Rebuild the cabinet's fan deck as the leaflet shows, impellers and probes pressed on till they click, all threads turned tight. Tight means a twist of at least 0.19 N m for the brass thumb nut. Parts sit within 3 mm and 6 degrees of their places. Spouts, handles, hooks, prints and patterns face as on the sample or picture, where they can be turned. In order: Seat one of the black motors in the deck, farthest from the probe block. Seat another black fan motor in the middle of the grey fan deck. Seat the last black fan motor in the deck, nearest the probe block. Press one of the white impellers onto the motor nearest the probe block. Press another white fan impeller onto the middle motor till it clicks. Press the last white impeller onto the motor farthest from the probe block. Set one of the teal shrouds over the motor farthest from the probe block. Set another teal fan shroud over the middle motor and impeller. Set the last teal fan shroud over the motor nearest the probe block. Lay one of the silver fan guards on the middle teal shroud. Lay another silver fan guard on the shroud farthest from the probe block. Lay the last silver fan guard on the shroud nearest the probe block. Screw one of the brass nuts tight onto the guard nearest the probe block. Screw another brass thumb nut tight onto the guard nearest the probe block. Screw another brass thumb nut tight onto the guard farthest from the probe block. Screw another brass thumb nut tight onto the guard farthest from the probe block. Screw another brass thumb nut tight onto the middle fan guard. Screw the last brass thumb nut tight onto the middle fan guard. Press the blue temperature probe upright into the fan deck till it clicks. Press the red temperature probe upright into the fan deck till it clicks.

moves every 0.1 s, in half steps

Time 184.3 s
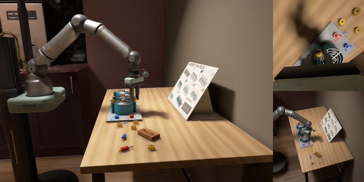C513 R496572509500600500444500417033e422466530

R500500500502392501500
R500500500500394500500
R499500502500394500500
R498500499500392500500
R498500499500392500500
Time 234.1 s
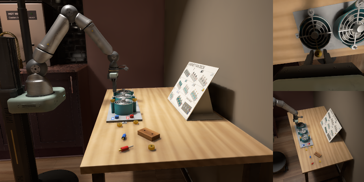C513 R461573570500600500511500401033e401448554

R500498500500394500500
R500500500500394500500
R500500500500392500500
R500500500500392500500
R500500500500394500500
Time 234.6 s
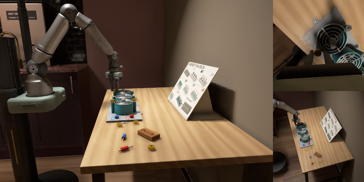C513 R461572570500600500591500458033e403449545

R500500500500394500500
R500500500500392500500
R500500500500392500500e509506475
R500500500499394502500
R499500502499394502500
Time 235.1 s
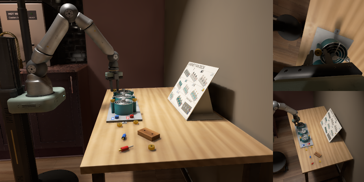C513 R461572570500600499583501556033e405450538

R500500500502392501500
R500500500502392501500
R500500500500394500500
R500500500500394500500
R500500500502392501500
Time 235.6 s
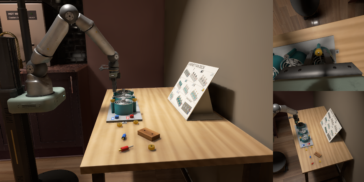C513 R461572570500600499495501600033e409453528

R500500500502392501500
R500500500500400500500
R500500500500440500500e509516470
R500500500500480500500
hold
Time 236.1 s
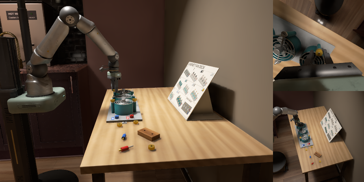C513 R461572570500600500440500580033e411457519

R500500500500500500467
hold
hold
hold
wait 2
R502500497500546500500
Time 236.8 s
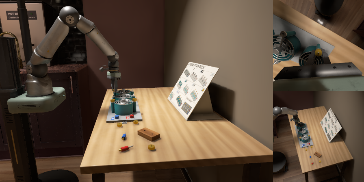C513 R460572570500600500443500582023e411457519

R502502497500592500500
R502502497500608500500
R502502497498604499500
R501500498498578499500
R501500498498550499500
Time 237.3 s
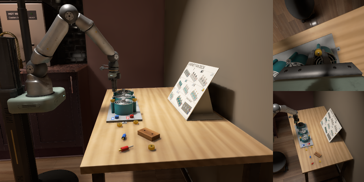C513 R461572570500600500524500597023e408453528

R501500498498538499500
R501500498498536499500
R501500498498536499500
R501500498498542499500
R501502498498566499500
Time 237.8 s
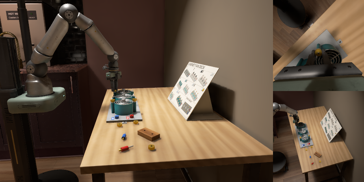C513 R460572570500600500560500580023e407452531

R501502498500586500500
R503502499500574500500
R503502499500550500500
R503502499500538500500
R503502499498536499500
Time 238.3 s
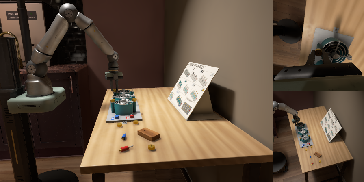C513 R460572570500600500593500536023e405450537

R503502499498534499500
R503502499500536500500
R503502499500536500500
R503502499500534500500
R503502499500534500500
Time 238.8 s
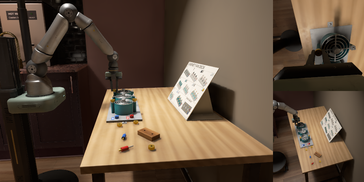C513 R460572570500600500600500506023e404449540

R503502499500536500500
R503502499500536500500
R503502499500540500500
R503502499500564500500
R503502499500586500500
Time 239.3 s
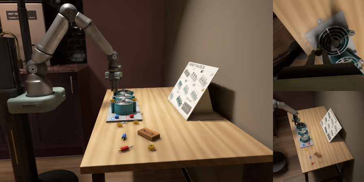C513 R460572570500600500593500463023e403449544

R503502499500574500500
R504502500499550502500
R506502499499538502500
R506502499500536500500
R506502499501536498500
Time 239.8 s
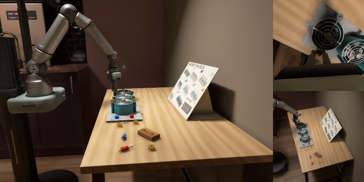C513 R460572570499600500560500420023e402448548

R506502499501540498500
R506502499499566497500
R506502499498588499500
R506502499498574499500
R506502499499550497500
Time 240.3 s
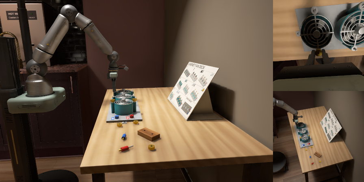C513 R460572570499600500504500400023e401448553

R506502499499538497500
R506502499498536499500
R504502498498534499500
R504502498499540497500
R504502498498566499500
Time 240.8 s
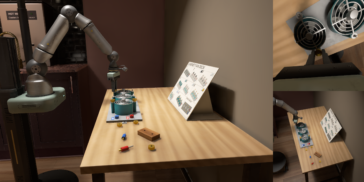C513 R460572570499600500465500406023e400448556

R504502498498588499500
R505502496498574499500
R505502496498550499500
R505502496498538499500
R505502496498536499500
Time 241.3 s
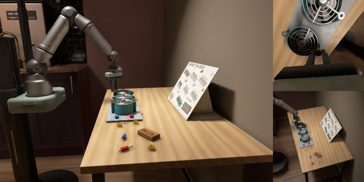C513 R460572570499600501420500440023e398449561

R505502496498534499500
R505502496498540499500
R505502496498566499500
R505502496498588499500
R505502496497574501500
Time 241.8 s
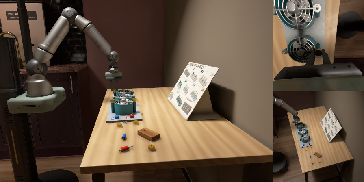C513 R460572570500600501400500493023e397449566

R503502495497550501500
R503502495498538499500
R503502495498536499500
R503502495498536499500
R502502497498540499500
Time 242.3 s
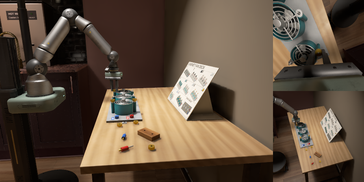C513 R460572570500600501405499530023e396450569

R502502497497564501500
R502502497497592501500
R502502497498604499500
R502502497498604499500
R502502497498588499500
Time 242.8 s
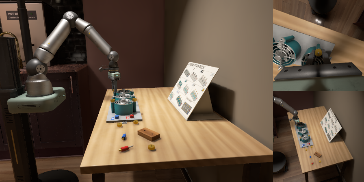C513 R460573570500600501461499592023e394453578

R502502497498568499500
R502502497497546501500
R502502497497530501500
R502502497498522499500
R502502497498520499500e497508519
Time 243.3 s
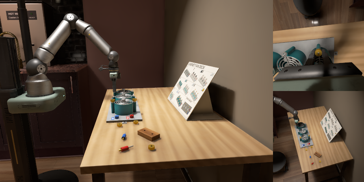C513 R461573570499600500497500600023e393455582

R502502497498520499500e496512526
R501502498498518499500e496514526
R501502498498512499500
hold
hold
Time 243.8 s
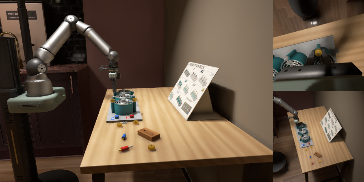C513 R461573570500600500508500600023e392457586

R502502497498500499510
hold
hold
R499500502500498500500
R499500502500492500500
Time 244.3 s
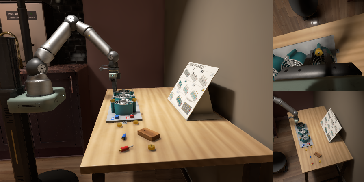C513 R461573570500600500508500600033e392457587

R500500500500456500500
R500500500500416500500
R500500500500398500500
R500500500500396500500
R500500500500396500500
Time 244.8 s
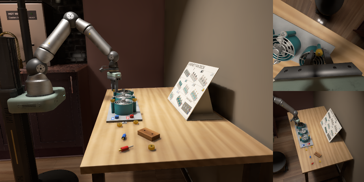C513 R461573570500600500432500573033e394453579

R500500500499396502500
R500500500500396500500
R500500500502394501500
R498500499502396501500
R500500500500396500500
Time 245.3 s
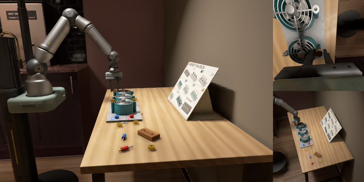C513 R461573570500600500402500482033e397450568

R500500500500396500500
R500500500500404500500
R500500500500442500500
R500500500500480500500
hold
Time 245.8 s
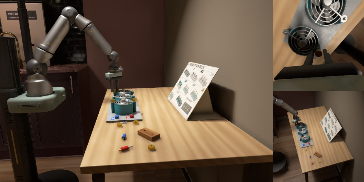C513 R461573570500600500427500431033e398449563

R500500500500500500467
hold
hold
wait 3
R500500500500534500500
R500500500500568500500
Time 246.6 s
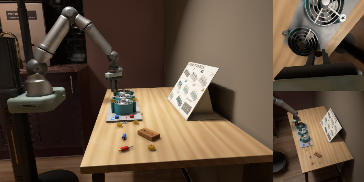C513 R461573569500600500421500439023e398449563

R502500501500578500500
R502500501500578500500
R502500501500578500500
R502500501500576500500
R500500500500500500500
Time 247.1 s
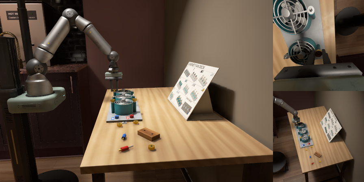C513 R460573569499600500400499507024e396450570

hold
hold
hold
hold
R500500500500502500500
R500500500500518500500
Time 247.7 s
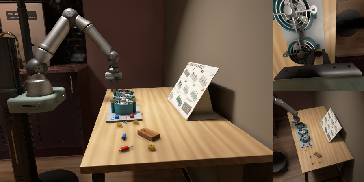C513 R460573570500600500400500495023e397450569

R500500500500534500500
R500500500500526500500
hold
R501500498500504500500
hold
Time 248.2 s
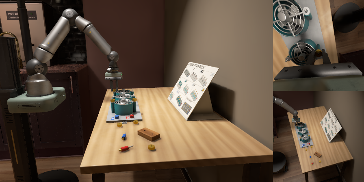C513 R460573570500600500401500510023e396450570

hold
R500500500500530500500
R500500500500560500500
R500500500500570500500
R503500499498566499500
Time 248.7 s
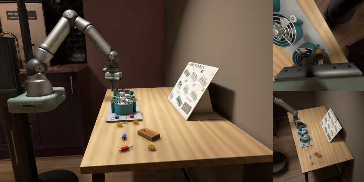C513 R460573570499600500412500548023e395451573

R503500499498544499500
hold
hold
R500500500500500500500
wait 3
R500500500500500500510
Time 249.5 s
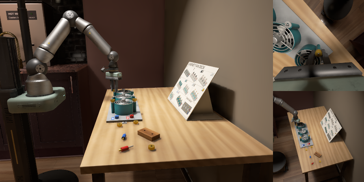C513 R460573570499600500419500559023e395452575

hold
hold
hold
R501474498
R504448493500496500500
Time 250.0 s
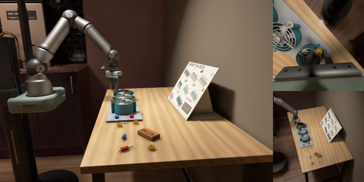C513 R460569569500600500419500559033e394451575

R511434471500470500500
R522436446500440500500
R530460422500416500500
R534490408500402500500
R537506403502396501500
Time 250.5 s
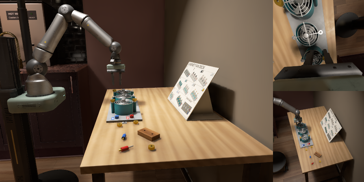C513 R468559551500600500400500493033e394446561

R536510402502394501500
R536510405500394500500
R536512405500394500500
R536510402500394500500
R536510402500394500500
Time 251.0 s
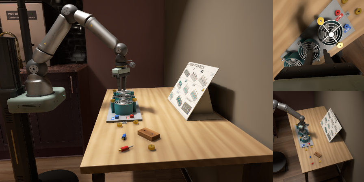C513 R478561524499600500453500412033e405450543

R536510405500394500500
R536512405500394500500
R537512403501394498500
R536510405501394498500
R536510405500394500500
